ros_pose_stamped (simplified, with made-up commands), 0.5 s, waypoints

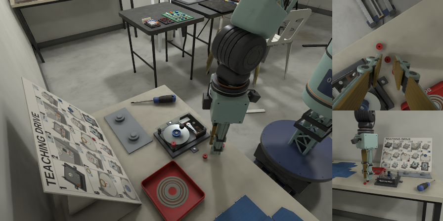R 831 -60 823, 0 0 -100, 62 78 0, 28. Base. Camera 1180 197 1360, -39 -62 -68, -84 55 -3
pose: {position: {x: 0.8307, y: -0.0598, z: 0.8234}, orientation: {x: -0.329, y: -0.944, z: 0.001, w: 0.001}}
gripper: {position: 0.0283}
base: {forward: 0.0000, left: 0.0000, turn_left: 0.000}

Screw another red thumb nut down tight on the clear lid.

pose: {position: {x: 0.8300, y: -0.0594, z: 0.8077}, orientation: {x: -0.329, y: -0.944, z: 0.001, w: 0.000}}
base: {forward: 0.0000, left: 0.0001, turn_left: 0.000}
